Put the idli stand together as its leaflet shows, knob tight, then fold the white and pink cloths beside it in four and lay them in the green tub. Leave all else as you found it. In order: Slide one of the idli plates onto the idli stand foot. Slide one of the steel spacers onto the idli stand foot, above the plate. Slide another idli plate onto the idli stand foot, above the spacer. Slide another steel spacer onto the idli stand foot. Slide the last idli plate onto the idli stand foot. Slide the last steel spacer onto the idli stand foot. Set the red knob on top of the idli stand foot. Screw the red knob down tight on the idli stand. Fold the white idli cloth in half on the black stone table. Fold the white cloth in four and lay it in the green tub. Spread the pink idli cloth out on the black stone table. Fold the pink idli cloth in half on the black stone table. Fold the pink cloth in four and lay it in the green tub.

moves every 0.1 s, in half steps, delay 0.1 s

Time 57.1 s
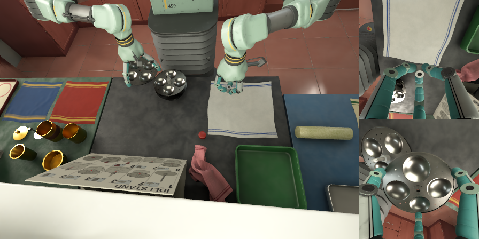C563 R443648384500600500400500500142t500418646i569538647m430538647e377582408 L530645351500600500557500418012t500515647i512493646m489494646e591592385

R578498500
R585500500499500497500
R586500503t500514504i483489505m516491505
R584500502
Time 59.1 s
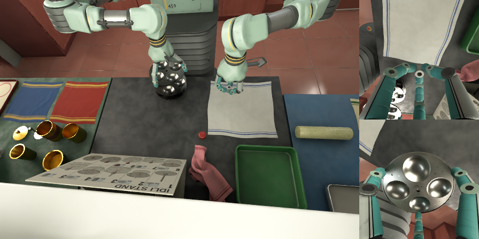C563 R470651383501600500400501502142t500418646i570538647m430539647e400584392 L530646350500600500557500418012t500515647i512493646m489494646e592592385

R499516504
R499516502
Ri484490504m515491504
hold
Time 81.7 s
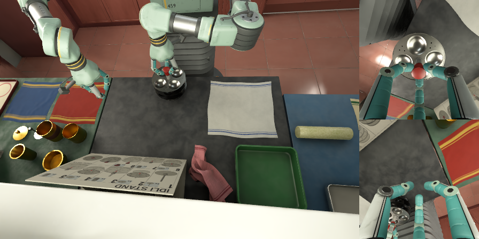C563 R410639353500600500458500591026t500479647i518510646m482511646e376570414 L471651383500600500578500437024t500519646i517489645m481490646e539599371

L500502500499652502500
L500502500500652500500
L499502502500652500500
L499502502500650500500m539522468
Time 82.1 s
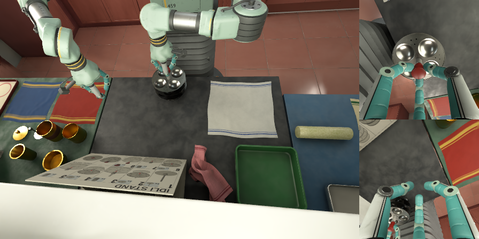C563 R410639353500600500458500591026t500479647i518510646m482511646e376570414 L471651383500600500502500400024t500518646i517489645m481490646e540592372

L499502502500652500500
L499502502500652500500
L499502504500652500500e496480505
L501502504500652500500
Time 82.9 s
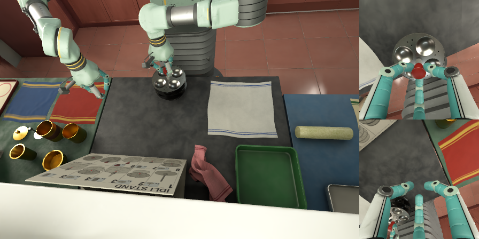C563 R410639353500600500458500591026t500479647i518510646m482511646e376571414 L470651383500600500401500516024t500518646i517489645m481490646e539582374

L502502505500652500500
L503502503500652500500
L505502504500652500500
L505502504500652500500
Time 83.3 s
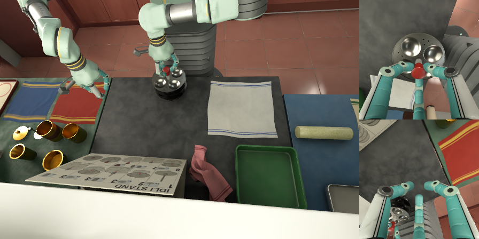C563 R410639353500600500458500591026t500479647i518510646m482511646e376571414 L470651384500600500449500586024t500518646i517489645m481489646e538578376

L506502502500652500500
L504502501500644500500
L504502501500604500500
hold
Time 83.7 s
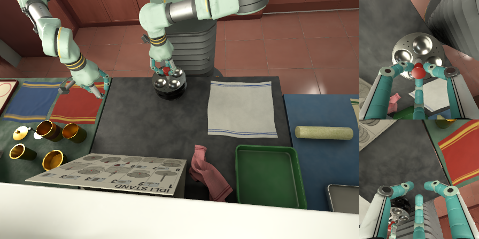C563 R410639353500600500458500591026t500479647i518510646m482511646e376571414 L470651384500600500533500594024t500519646i517489645m481489646e538575377

hold
hold
hold
R512506515493492489500t500501500 Lt499475486i471519479m532517478
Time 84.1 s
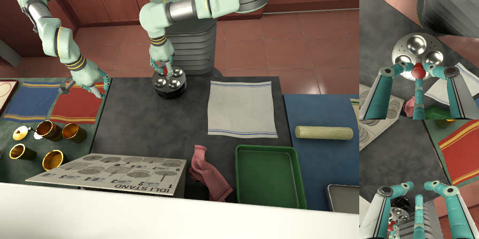C563 R410639353500600500458500591026t500479647i518510646m482511646e376571414 L470651384500600500555500584024t500519646i517489645m481489646e538574377

R520514526484484479500m501500500 Lt500491496i489507495m512507495
R527522539476480471500 Lt500501500i500500501m499500500
R528524540475478468500 L501502503500492500500t500502500i501499500m498499500
R530524540475478468500 L502502501500452500500t500503500i502499500m498499500
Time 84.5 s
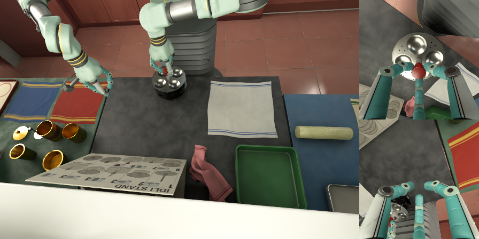C563 R413642357512599491452513587025t500479647i518510646m482511646e370575419 L470651384500600500555500584028t500521646i519489646m480489646e538574377

R531524538475476468500 L504502501500406500500t500503500i503498500m498498500
R532524541473478467500 L504498501500370500500t500505500i505498500m497498500e505522491
R530524540474478465500 L504496501500356500500i504498500m498499500
R530524540474478465500 L502496501499352502500t500503500i502499500
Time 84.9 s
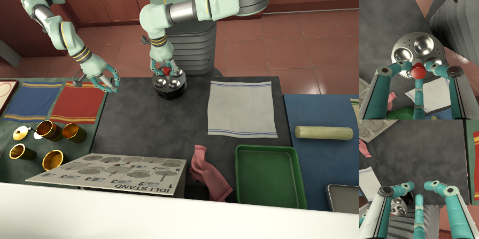C563 R418647363532593480445535576025t500480647i518510646m482511646e359585430 L471651384500600500505500600036t500525646i523487646m477487646e538576376

R530524540474476465500 L500496500500352500500
R530526540473476467500 L502496501500352500500
R533524539473476467500 L502496501500352500500
R531526538475478468500 L502496501500352500500
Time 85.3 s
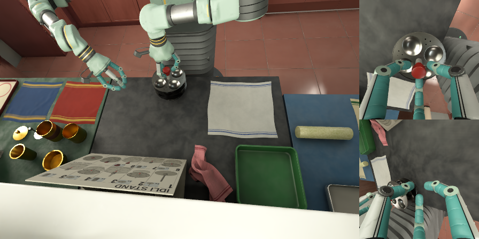C563 R424651369552581472445557561025t500480647i518510646m482511646e352595440 L470651384500600500427500569039t500527646i524486646m476487646e539579375

R531526538476478466500 L502498501500352500500
R531526538476478466500 L502498501500352500500
R531526538474478465500 L502498501500352500500e501532492
R531526538473478467500 L501496503500352500500
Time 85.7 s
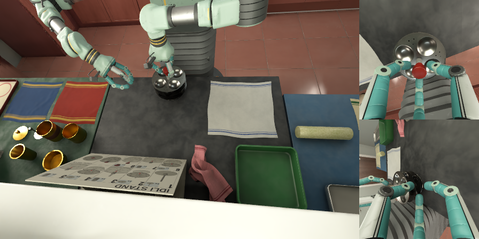C563 R429655375571564470451575545025t500480647i518510646m482511646e349604449 L470651383500600500401500489039t500527646i524486646m476487646e540582374

R531526538473478467500 L503498503500350500500
R532526537473476467500 L503498503498350499500
R532526537473476467500 L503498503498352499500
R532524535473476467500 L501498503500352500500
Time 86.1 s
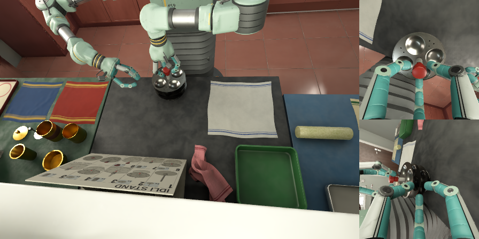C563 R435660381585545472462589527025t500480647i518510646m483511646e348611454 L470651383500600500444500417039t500527646i524486646m476487646e540587373

R535524533473478467500 L501498503500352500500
R536520530475480468500 L502498501500352500500e496542494
R539516522478482471500 L502498501500352500500
R540510514485488482500 L502498501500352500500
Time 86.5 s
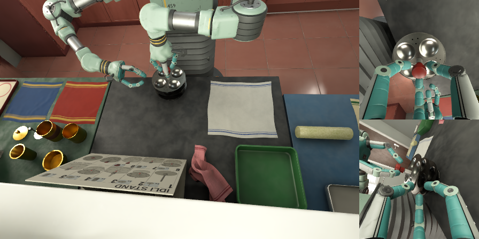C563 R440664387595524479477597509025t500480647i518510646m483511646e349620454 L470651383500600500527500404039t500527646i524486646m476487646e540593372

R540506508 L502498501500352500500
R541502504e509512475 L501498503500352500500
R542500500 L503498503500352500500
R540498495 L503498503500352500500
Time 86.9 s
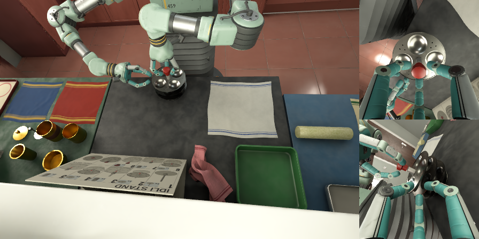C563 R447665388597518481483598504025t500480647i518510646m483511646e351625450 L470651383500600500591500458039t500527646i524486646m476487646e539600371

R536498494 L501498503500360500500
R527498497 L501498503500400500500
L501498503500446500500
hold
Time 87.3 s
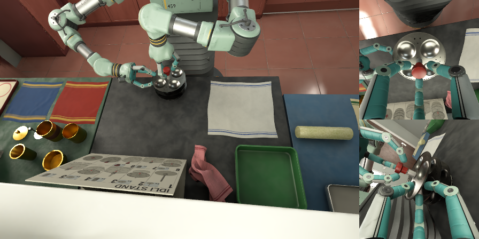C563 R452665387597518481482598504025t500480647i518510646m483511646e352627446 L470651383500600500595500530039t500527646i524486646m476487646e538606371

hold
hold
Rt500504500i497498500m503498500 Lt500497500i497502500m503502500
Rt500505500 Lt500496500m504502500
Rt500505500i496498500m504497500 Lt500496500i497502500m504502500
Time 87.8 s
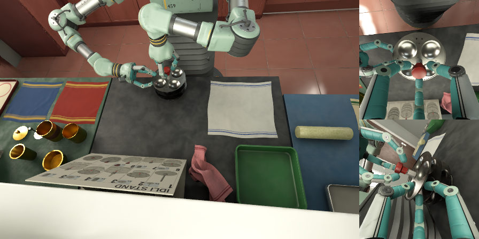C563 R453665387597518481482598504024t500480647i518510646m483510646e352627446 L470651383500600500594500534037t500527646i523486646m477487646e538607371

Rt500505500i496498500m504497500 Lt500496500i497502500m504502500
Rt500505500i496498500m504498500 Lt500496500i497502500m504502500
Rt500505500i496498500m504498500 Lt500501500i497502500m500499500
Rt500505500i496498500m504498500 Lt500495498i494504498m508504497
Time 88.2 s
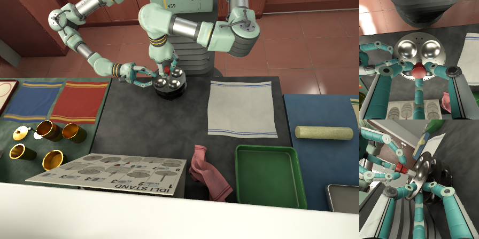C563 R453665387597518481482598504012t500487647i513508646m488507647e352627446 L470651383500600500594500533029t500522647i520489646m480489647e538607371

Rt500505500i496498500m504497500 Lt500481491i478513487m524514486
Rt500500499i496497500m505497500 Lt500475487i471517480m531518479
Ri495497499m505496499
Rt500500499i495496499m506496499 Li472516481m529517480
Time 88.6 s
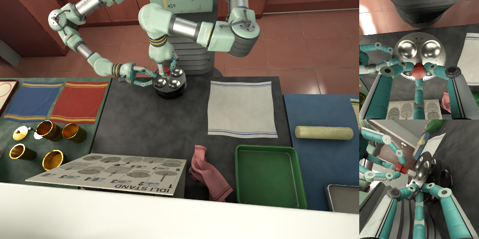C563 R452665387597518481482598504005t500490648i509506647m491506648e352627446 L470651383500600500594500533025t500520646i518490646m482490646e538607371

Rt500502499i498498499m502498498
Rt500515493i484490489m517490488
Rt500527483i471483473m530482472
Rt500533475i464479461m537478460
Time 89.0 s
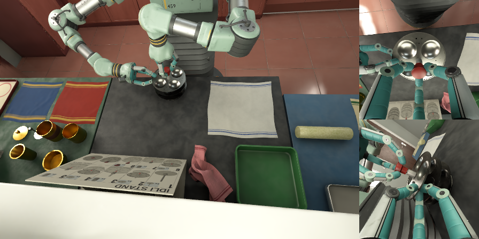C563 R453665387597518481482598504001t500490647i506504647m494504647e352627446 L470651383500600500594500533025t500520646i518490646m482490646e538607371

hold
Rt500531477i465479463
Rt500530477
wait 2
L501498503500508500500
L501498503500548500500
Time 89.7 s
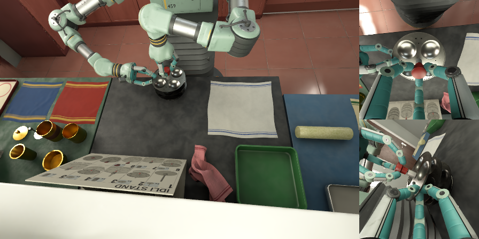C563 R453665387597518481483598504000t500492645i505504645m496504646e352627446 L470651383500600500594500533025t500520646i518490646m482490646e538607371

L502496501500596500500
L504496501500632500500
L504496501499646502500e508464501
L503496503499648502500
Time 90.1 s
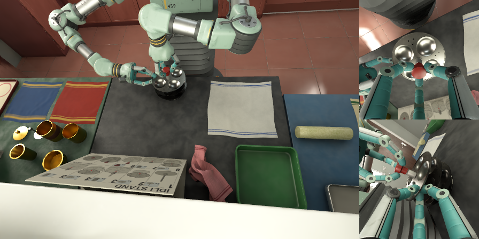C563 R453665387597518481483598504000t500492645i505504645m496504646e352627446 L470651383500600500600500491025t500520646i518489646m482490646e538603371

L504498501500650500500t500476487i471517479m531518478
L504498501500650500500t500473485i468519475m534519474
L502496501500650500500t500477487i471518479m531517478
L501496503500650500500t500474485i468520476m534519474
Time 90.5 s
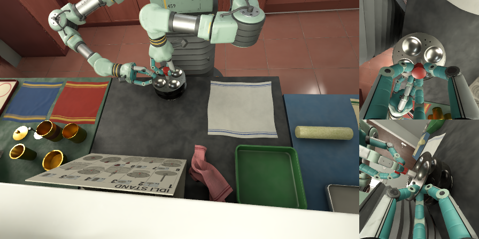C563 R453665387597518481483598504000t500492645i505504645m496504646e352627446 L470651383500600500557500418025t500520646i517489646m482490646e539596372

L503496503500650500500t500471482i465521471m537521469
L503496503500650500500t500470481i464522469m538522467
L504496501500650500500
L504496501499650502500
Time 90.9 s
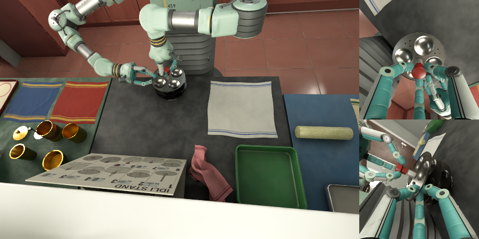C563 R453665387597518481483598504000t500492645i505504645m496504646e352627446 L470651383500600500473500404024t500520645i517489645m482490646e540589373

L504496501499650502500e501478504
L504496501499650502500
L504496501498650499500
L504496501498650499500
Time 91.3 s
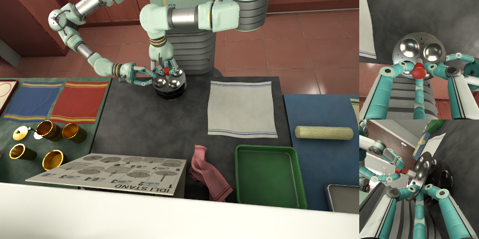C563 R453665387597518481483598504000t500492645i505504645m496504646e352627446 L470651383500600500409500459024t500520645i517489645m482490646e540585374

L504496501498650499500
L504496501500650500500
L504496501500650500500
L502496501500650500500
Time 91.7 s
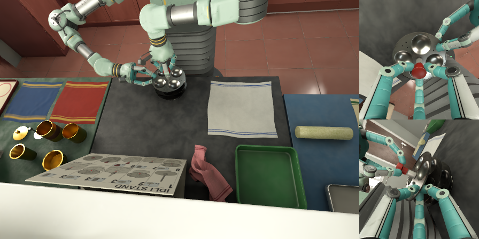C563 R453665387597518481483598504000t500492645i505504645m496504646e352627446 L470651384500600500410500544024t500520645i517490645m482491646e539580375

L502496501500650500500
L502496501500650500500
L502496501500650500500m538520468
L504496501497650501500
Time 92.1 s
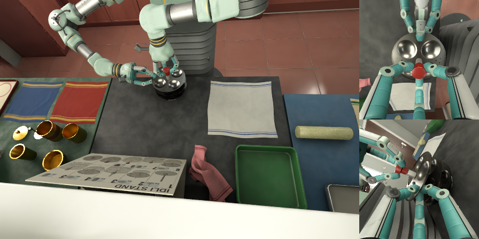C563 R453665387597518481483598504000t500492645i505504645m496504646e352627446 L470651384500600500476500597024t500520645i517490645m482490646e538577376

L502496501499642502500
L504496501499602502500
L502496501500554500500
hold
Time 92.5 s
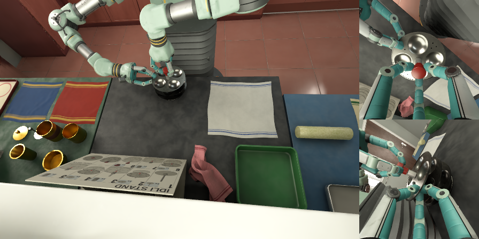C563 R453665387597518481483598504000t500492645i505504645m496504646e352627446 L470651384500600500553500585024t500520645i518490645m482490646e538574377

Lt500475486i468520476m533518475
Lt500479489i473517481m529516480
Lt500484492i479513487m523512486
Lt500494498i492505497m508504497
Lt500501500i500499500m499500500
Lt500501500i501499500m499499500
Lt500502499i502499499m498499499
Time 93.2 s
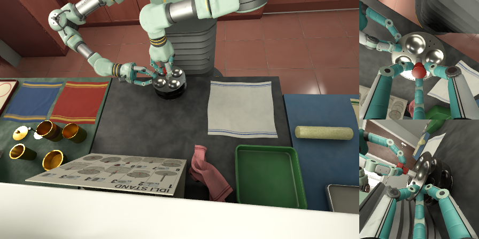C563 R453665387597518481483598504000t500492645i505504645m496504646e352627446 L470651383500600500560500580028t500522646i520489646m481489647e538574377

Lt500502499i502499499m498498499
Lt500502500i502499500
Li501499500
Lt500502501i501499501m498499501
Li502499501m498499501
L503498503500492500500t500502501
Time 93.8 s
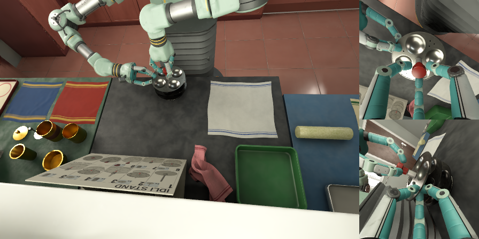C563 R453665387597518481483598504000t500492645i505504645m496504646e352627446 L470651383500600500560500580035t500525646i522487646m478487646e538574377

L501498503500452500500
L502496501500404500500t500501500m499500500e502516494
L502496501500368500500
L504496501500354500500
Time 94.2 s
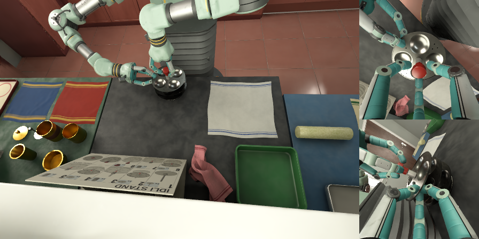C563 R453665387597518481483598504000t500492645i505504645m496504646e352627446 L470651383500600500531500595038t500527647i523487647m477486647e538574377

L503496503500352500500
L501494503500350500500
L501494503499350502500
L502496501499350502500
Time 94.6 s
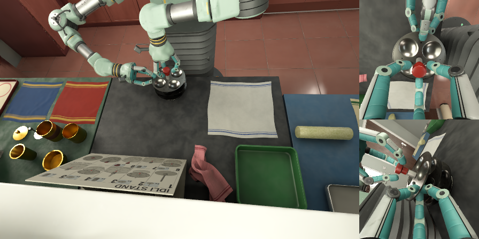C563 R453665387597518481483598504000t500492645i505504645m496504646e352627446 L470651383500600500448500585038t500527647i523487647m476486647e539577376

L503496503500350500500
L502496501500350500500e501528492
L502496501500350500500
L502498501500350500500
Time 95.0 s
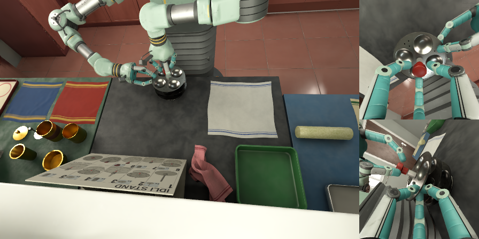C563 R453665387597518481483598504000t500492645i505504645m496504646e352627446 L470650383500600500401500514038t500527647i523487647m476486647e539580375

L503498503500350500500
L501498503500350500500
L501498503500350500500
L501498503500350500500
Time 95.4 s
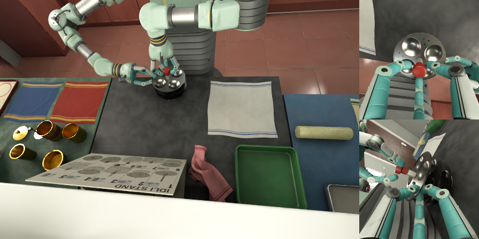C563 R453665387597518481483598504000t500492645i505504645m496504646e352627446 L470650383500600500426500433038t500527647i523487647m476486647e540585374

L502498501500350500500
L502498501500350500500
L503498503500350500500e496540494
L503498503500350500500
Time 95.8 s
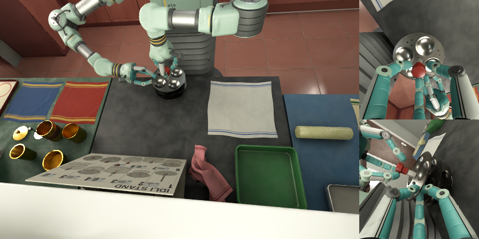C563 R453665387597518481483598504000t500492645i505504645m496504646e352627446 L470650383500600500504500400038t500527647i523487647m476486647e540590373

L503498503500350500500
R501496503 L502498501500350500500
L502498501500350500500
L501498503500350500500
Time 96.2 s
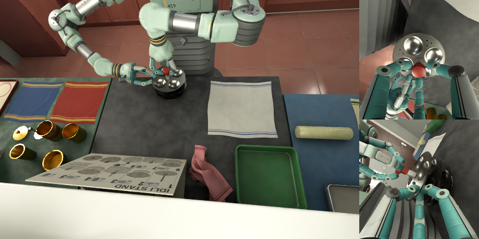C563 R453665387597518481483598504000t500492645i505504645m496504646e352627446 L470650383500600500579500439038t500527647i523487647m476486647e540596372

L501498503500350500500
L501498503500358500500e490546499
L501498503500400500500
L501498503500446500500
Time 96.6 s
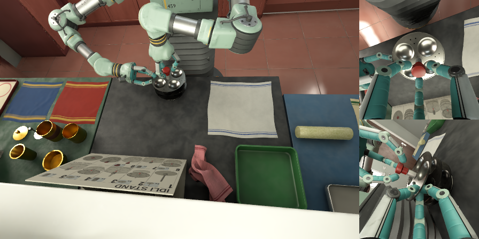C563 R453665387597518481483598504000t500492645i505504645m496504646e352627446 L470650383500600500598500520038t500527647i523487647m476486647e539603371

hold
hold
hold
Lt500496500i496502500m504502500
Lt500495500
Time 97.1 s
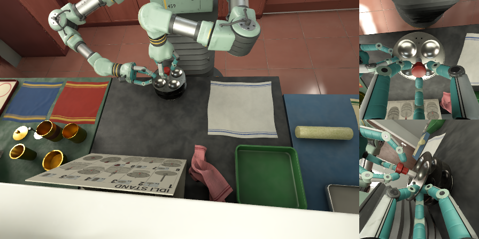C563 R453665387597518481483598504000t500492645i505504645m496504646e352627446 L470650383500600500594500534038t500527647i523487647m476486647e538606371

Lt500495500i495502500m504502500
Lt500495500i495503500m504502500
Lt500498500i499500500m504502500
Li498501499m501501499
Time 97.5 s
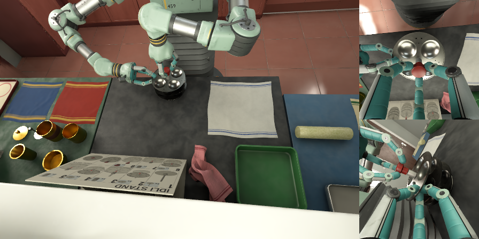C563 R453665387597518481482598504000t500492645i505504645m496504646e352627446 L470650383500600500594500534029t500522647i520489647m481489647e538606371

Lt500486493i482510490m516509491
Lt500476487i471517480m528516481
Lt500476486i470518479m529517480
Lt500477487m528516481
hold
Lt500477488
hold
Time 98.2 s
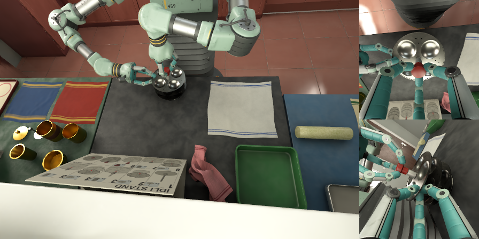C563 R453665387597518481483598504000t500492645i505504645m496504646e352627446 L470651383500600500594500534025t500520646i518489646m483490646e538606371

hold
L502496501498508499500
L502496501498548499500
L502496501500596500500
L504496501500632500500
L504496501500646500500
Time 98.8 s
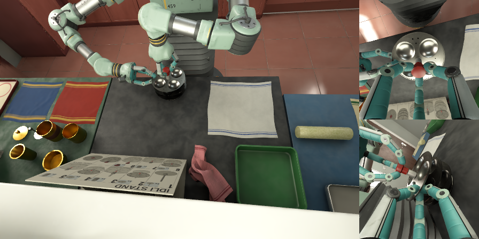C563 R453665387597518481483598504000t500492645i505504645m496504646e352627446 L470651383500600500599500512024t500520646i518489646m482490646e538604371

L503496503500650500500
L503496503500650500500
L503496503500650500500t500475485i468521476m532517477
L504496501500650500500t500472483i465522472m535519473
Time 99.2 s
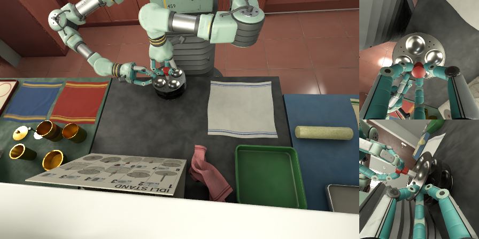C563 R453665387597518481483598504000t500492645i505504645m496504646e352627446 L470651383500600500574500432024t500519646i518489646m482490646e539596372

L504496501500650500500t500469480i463524467m538520468e501468504
L504496501500650500500i463524468
L504496501500650500500
L504496501500650500500
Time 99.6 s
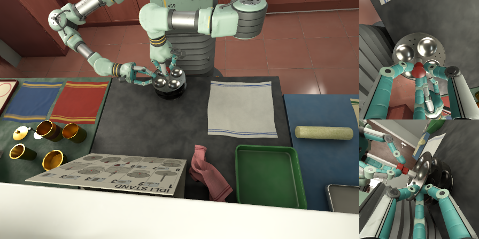C563 R453665387597518481483598504000t500492645i505504645m496504646e352627446 L470651383500600500495500400024t500519645i517489646m482490645e540590373

L504496501500650500500
L504496501500650500500
L504496501497650501500
L504496501499650502500
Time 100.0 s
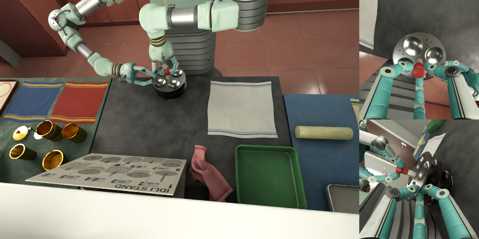C563 R453665387597518481483598504000t500492645i505504645m496504646e352627446 L470651383500600500420500440024t500519645i517489646m482490645e539585374

L504496501500650500500
L504496499500650500500
L503496499498650499500
L502496501500650500500m539519469e499488504
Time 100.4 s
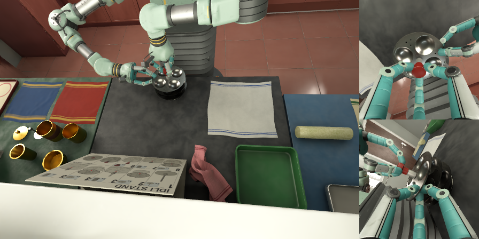C563 R453665387597518481483598504000t500492645i505504645m496504646e352627446 L470651384500600500403500523024t500519645i517489646m482491645e539580375

L502496501498650499500
L502496501500650500500
L502496501500650500500
L502496501500650500500
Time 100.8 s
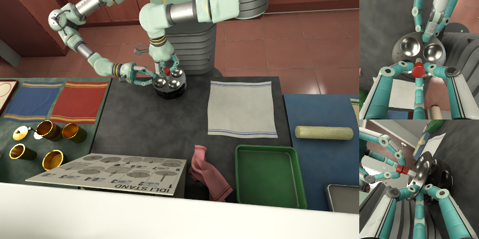C563 R453665387597518481483598504000t500492645i505504645m496504646e352627446 L470651384500600500455500590024t500519645i518489646m483490645e539577376

L502496501500650500500
L502496501500642500500
L502496501500602500500
hold
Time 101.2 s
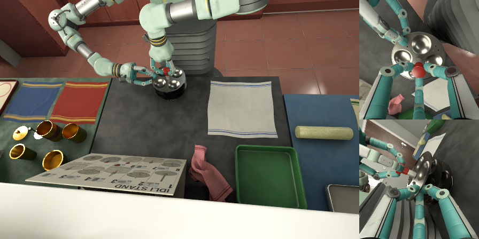C563 R453665387597518481483598504000t500492645i505504645m496504646e352627446 L470651383500600500539500592024t500519645i518489646m483490645e538575377

Lt500474485i468522475m534516476
Lt500478488i472519480m529513481
hold
hold
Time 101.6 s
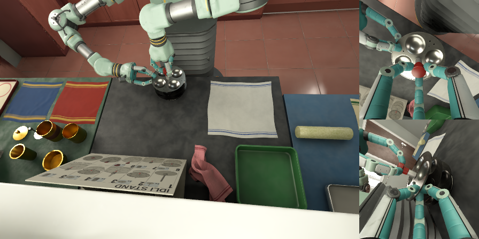C563 R453665387597518481483598504000t500492645i505504645m496504646e352627446 L470651383500600500560500580024t500520646i518490646m483490645e538574377

hold
Lt500488495i485510492m516507492
Lt500499500i499500500m501500500
Lt500501500i501499500m499499500
Lt500502500i502499500m498499500
Lt500503499i502499499m498498499
Lt500503499i502499499m498498499
